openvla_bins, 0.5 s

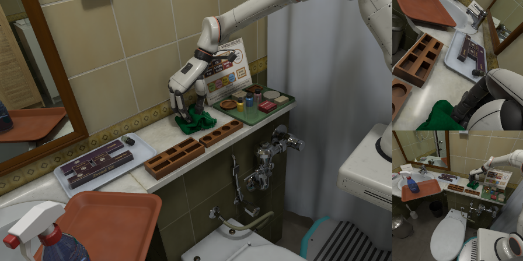R -14 -51 1059, 12 83 55, -88 35 -33, 10, tips 24 47 177, 30 80 179, 5 77 180, -18 70 172, -40 73 155. Base. Camera 577, -12 -83 -55

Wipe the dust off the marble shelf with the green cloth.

70 160 94 128 128 128 0 128 128 128 128 128 128 128 128 128 128 128 128 128 128 128 128 128 128
